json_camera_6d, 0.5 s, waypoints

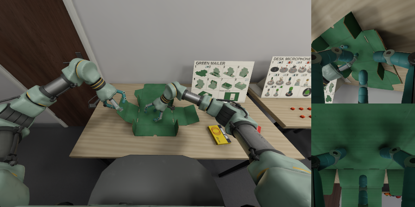R -24 69 701, -50 60 63, -44 44 -78, 69, tips 0 -43 145, 37 21 145, -37 21 146. L -188 18 567, 41 64 65, -91 28 29, 39, tips 0 28 133, 24 -14 133, -24 -13 133. Base. Head 1 45. Camera 1375, 0 -70 -71
{"right": {"position": [-0.024, 0.069, 0.701], "rotation": [0.746, 0.665, -0.045, -0.443, 0.445, -0.778], "gripper": 0.069, "thumb": [0.000, -0.043, 0.145], "index": [0.037, 0.021, 0.145], "middle": [-0.037, 0.021, 0.146]}, "left": {"position": [-0.188, 0.018, 0.567], "rotation": [-0.006, 0.714, -0.700, -0.914, 0.281, 0.294], "gripper": 0.039, "thumb": [0.000, 0.028, 0.133], "index": [0.024, -0.014, 0.133], "middle": [-0.024, -0.013, 0.133]}, "base": [0.000, 0.000, 0.000], "head": [0.011, 0.790]}

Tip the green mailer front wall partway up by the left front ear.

{"right": {"position": [-0.024, 0.075, 0.706], "rotation": [0.747, 0.664, -0.047, -0.438, 0.438, -0.785], "gripper": 0.075, "thumb": [0.000, -0.048, 0.146], "index": [0.041, 0.018, 0.146], "middle": [-0.037, 0.021, 0.146]}, "left": {"position": [-0.146, 0.068, 0.556], "rotation": [-0.004, 0.712, -0.702, -1.000, 0.018, 0.024], "gripper": 0.028, "thumb": [0.000, 0.022, 0.131], "index": [0.018, -0.010, 0.131], "middle": [-0.018, -0.010, 0.131]}, "base": [0.000, 0.000, 0.000], "head": [0.010, 0.790]}
